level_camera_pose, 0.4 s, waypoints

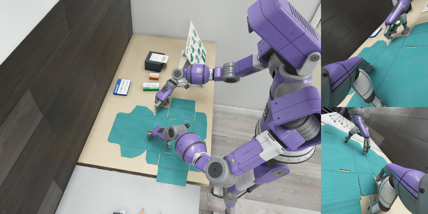R 24 1139 974, -13 98 -12, -73 -18 -66, 29, tips 16 16 107, 16 78 108, 6 44 74, -10 40 66. L 16 1131 739, -2 100 2, 77 3 -64, 96, tips 16 10 123, 21 -106 124, 4 -106 125, -13 -107 122. Base. Camera 1147, 1 76 65, 100 -1 0
R506785494487598488427482434029t500500500i500500500m500500500r500500500 L504783435498600502577503436096t500500500i500500500m500500500r500500500 B500500500

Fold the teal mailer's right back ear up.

R505787490487598488427482434029t500500501 L505785434499600501577501436086t500497501m500503501
